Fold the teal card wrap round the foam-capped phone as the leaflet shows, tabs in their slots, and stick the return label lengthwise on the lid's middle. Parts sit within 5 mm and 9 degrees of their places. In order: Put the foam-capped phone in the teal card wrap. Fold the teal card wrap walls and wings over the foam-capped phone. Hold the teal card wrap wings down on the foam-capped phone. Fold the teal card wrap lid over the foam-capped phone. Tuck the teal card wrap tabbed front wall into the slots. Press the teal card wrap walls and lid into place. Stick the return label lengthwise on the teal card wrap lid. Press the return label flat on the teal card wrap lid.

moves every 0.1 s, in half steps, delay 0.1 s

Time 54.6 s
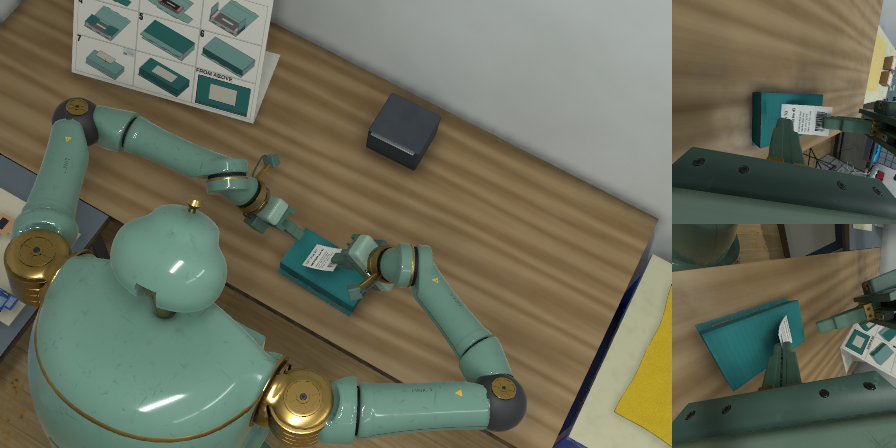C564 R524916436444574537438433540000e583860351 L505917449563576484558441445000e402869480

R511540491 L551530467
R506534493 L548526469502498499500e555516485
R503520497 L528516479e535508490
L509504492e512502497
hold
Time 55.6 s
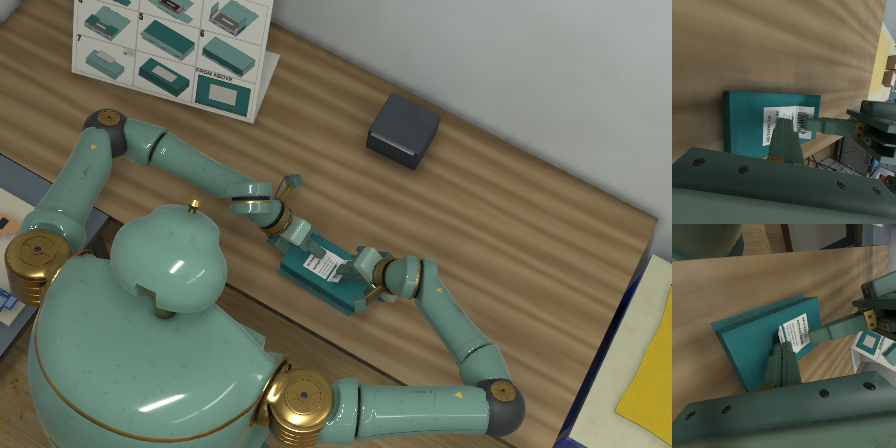C564 R526924434444574537438433540000e583862350 L516923443563576485559441445000e415873478

L505518496
R498500501499500498514 L502516499
R496496502499500498512
R494492502500500500504 L498508501
R505488496 L498508501498500501500
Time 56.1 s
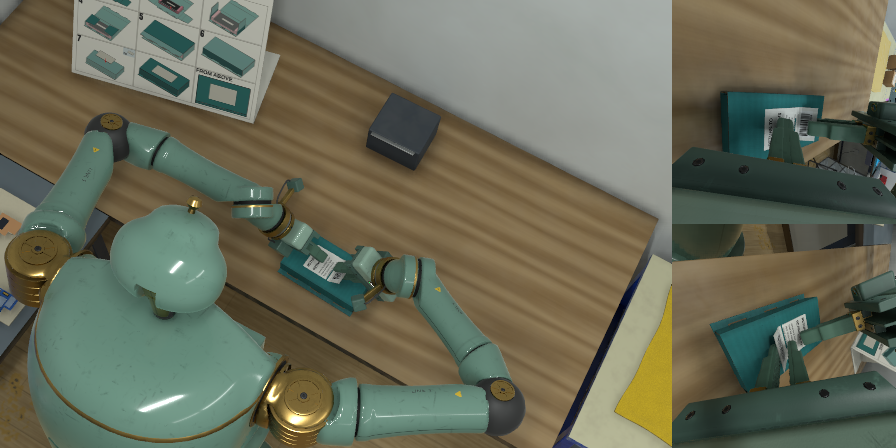C564 R526924434444574537438433540012e583862350 L517926442563576485558441445000e415875477

R519486488
R537482475
R557476465500498500509
R572472454
R577470452
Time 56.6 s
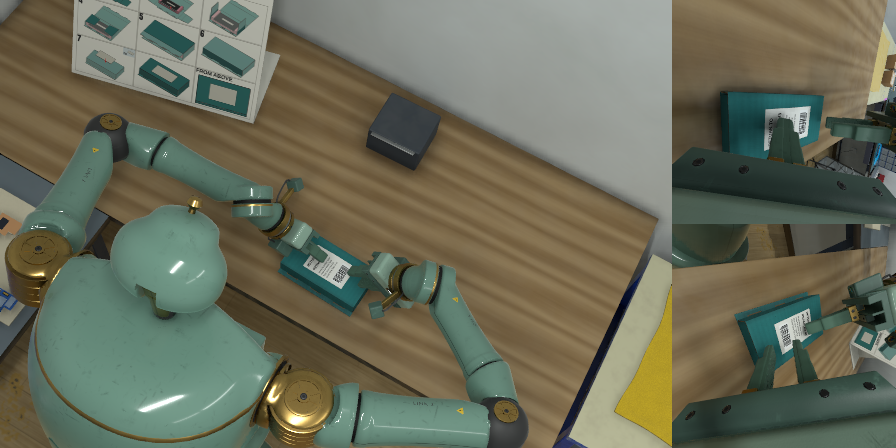C564 R535919428444574537437433540025e583860342 L517926442563576484558440445000e415876477

R549480468
R519492488
hold
hold
hold
hold
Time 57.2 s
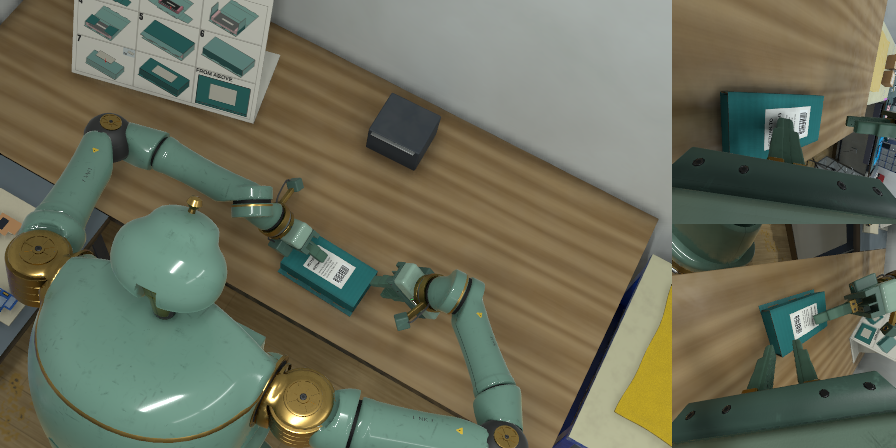C564 R544915422444574536437433540025e582859332 L517926442563576484558440445000e415876477

R500500500
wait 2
R503490497500500500509 L500486500
R505480491500500500518 L503470497
R506474489 L523472483
R505474487500500500508 L540492472
R508476488 L532516478
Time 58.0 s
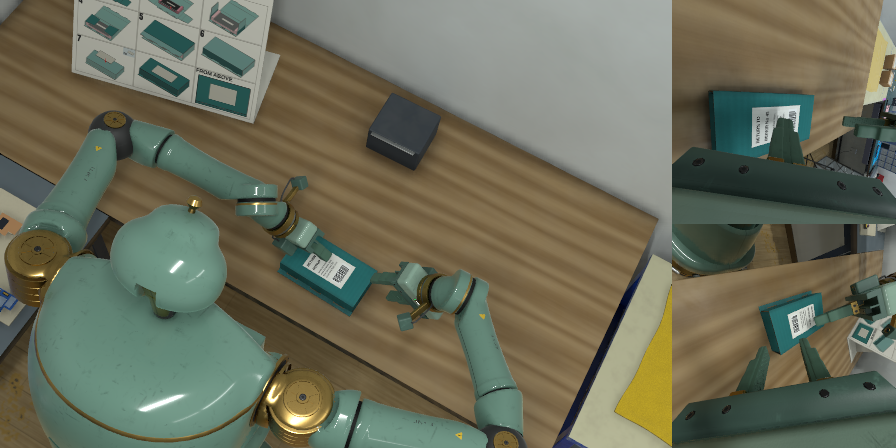C564 R545911421444574537437433540051e581858330 L520921440563576484558440445000e418874477

R508476488500500500509 L511532491
R504474489 L500526500
R504476489
L498490501e502486504
R501496497 L503470497
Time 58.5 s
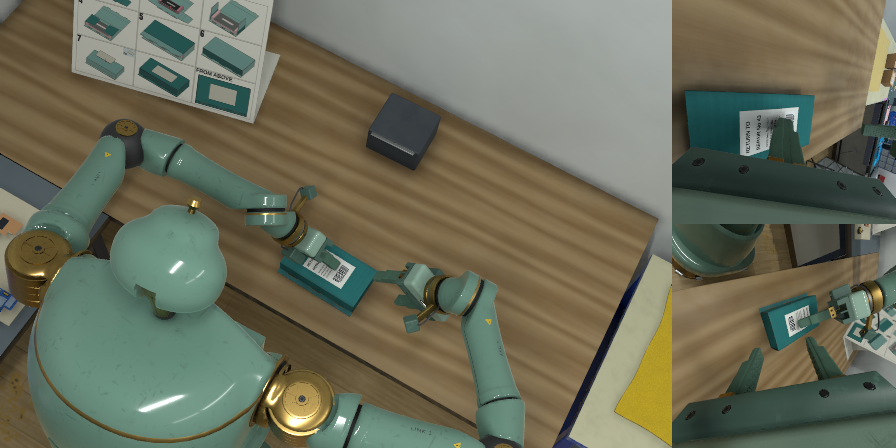C564 R547905418444574537438433540060e580857326 L523925438563576484558440445000e422877475

L524470485
L540490472
R500500500 L532516478
L513532490
L500526500
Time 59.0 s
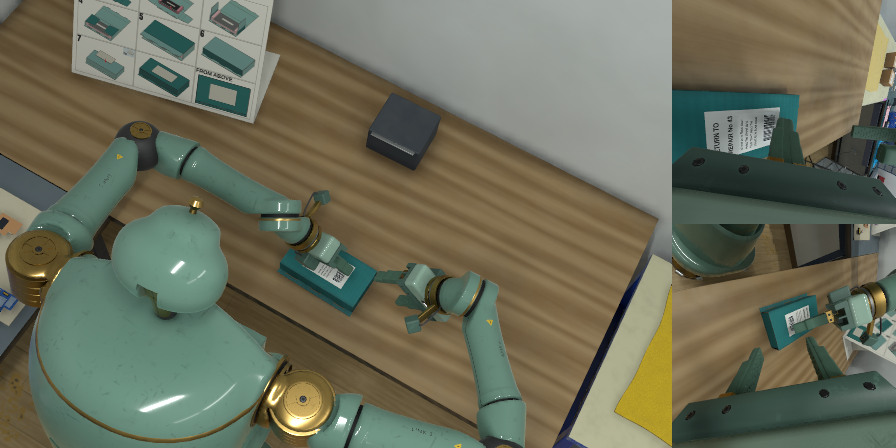C564 R547905418444574537438433540060e580857326 L529924434563576484559441445000e429875473

hold
L498488501
L492464506501500502520
L461448521
L428448535500500500537e428460535
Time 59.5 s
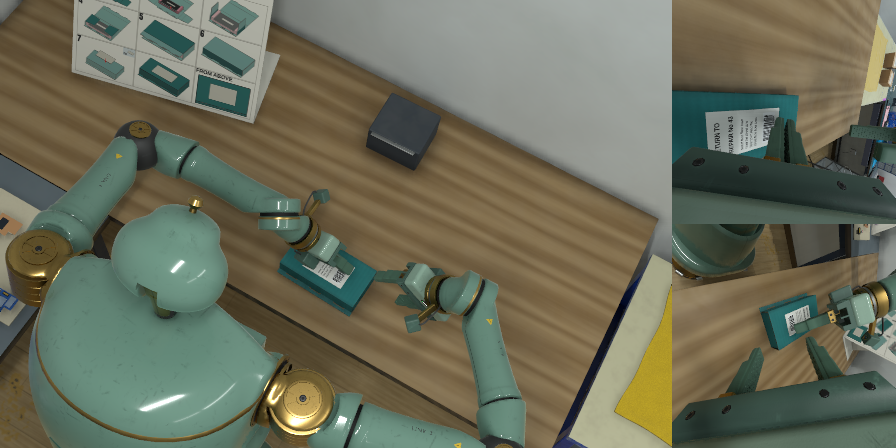C564 R547905418444574537438433540060e580857326 L528921435563576484559441445018e429875473

L411450547
L411452547500500500520
L411454547
L418456542
L446470527
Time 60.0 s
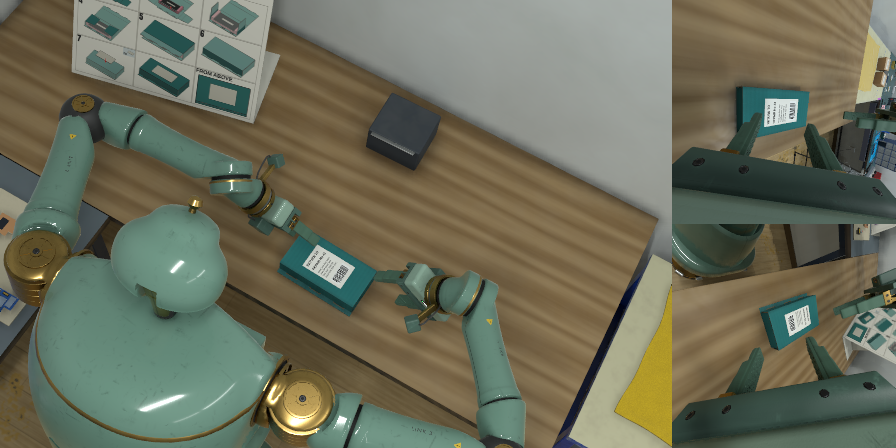C564 R547905418444574537438433540060e580857326 L505908447563576485559440445060e405866481

hold
L498500501
hold
hold
hold
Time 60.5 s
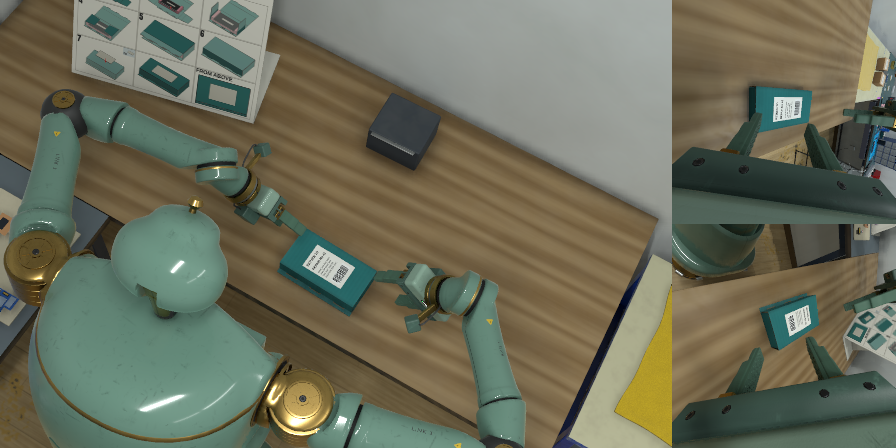C564 R547905418444574537438433540060e580857326 L501906449563576485559441445060e398863481

hold
hold
hold
hold
hold
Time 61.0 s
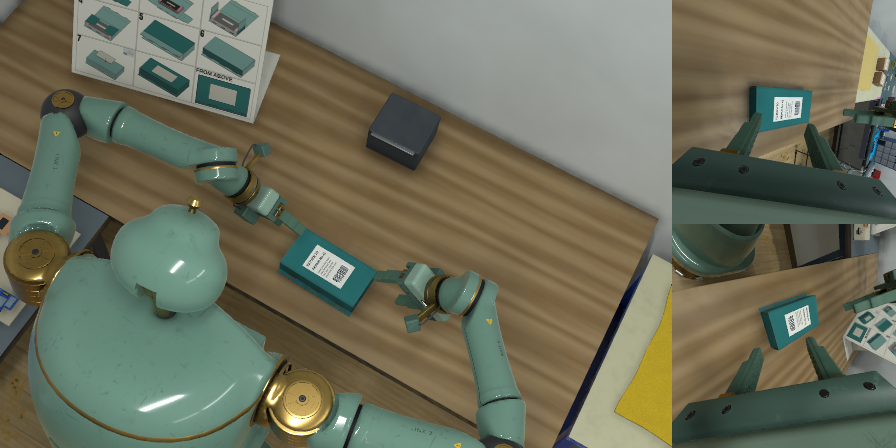C564 R547905418444574537438433540060e580857326 L500906449563576485559441445060e398863481

hold
hold
hold
hold
hold
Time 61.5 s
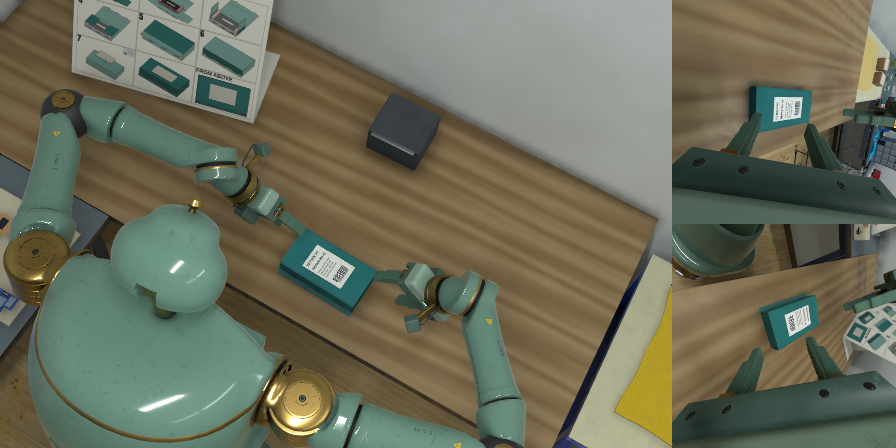C564 R547905418444574537438433540060e580857326 L501906449563576485559441445060e398863481

done
